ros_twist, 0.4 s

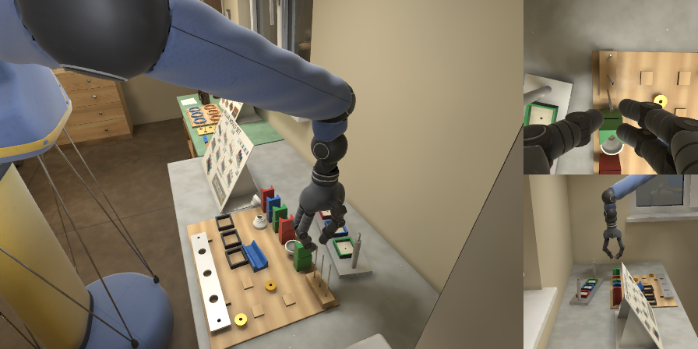R 762 -545 916, -6 -4 -100, -100 6 6, 15, tips 0 -19 177, 15 18 178, -15 18 178. Base. Camera 462 -1011 1471, 27 79 -54, 94 -34 -4

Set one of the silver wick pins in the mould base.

twist: {linear: {x: -0.002, y: -0.001, z: -0.118}, angular: {x: 0.00, y: 0.00, z: 0.00}}
gripper: {position: 0.015}
thumb: {thumb_x: 0.000, thumb_y: 0.000, thumb_z: 0.000}
index: {index_x: 0.000, index_y: 0.000, index_z: 0.000}
middle: {middle_x: 0.000, middle_y: 0.000, middle_z: 0.000}
cmd_vel: {linear: {x: 0.000, y: 0.000}, angular: {z: 0.000}}
